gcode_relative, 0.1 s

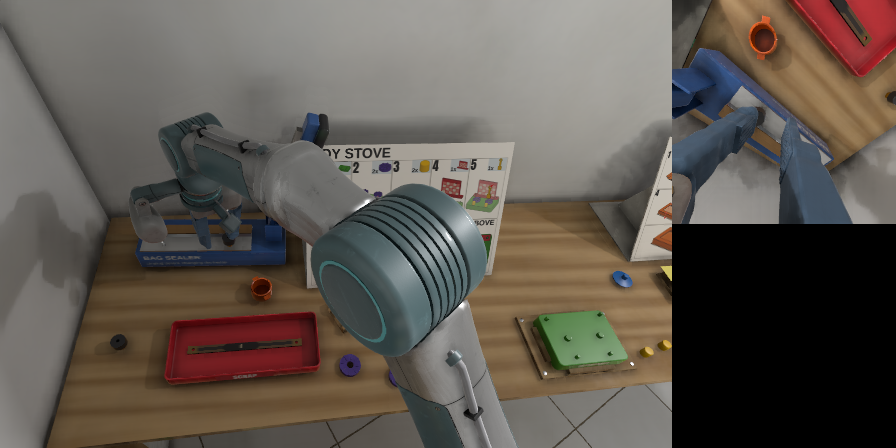R 687 16 118, 11 2 -99, 16 99 4, 34. Base. Camera 219 172 752, 43 -46 -78, -65 -76 9

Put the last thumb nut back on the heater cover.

G91 G1 X-6.0 Y22.6 Z1.2 A-1.1 B-3.7 C6.6 S33.7
